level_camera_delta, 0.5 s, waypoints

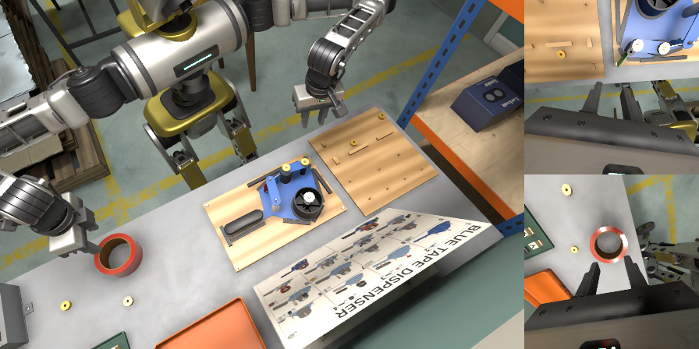R -393 655 187, 0 100 0, -36 0 93, 44. L 110 661 496, -2 100 -1, -98 -2 -21, 33. Base. Camera 1659, -3 89 46, 100 3 0

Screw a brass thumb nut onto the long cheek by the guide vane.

R500500500 L580500618501419500500 B500500500
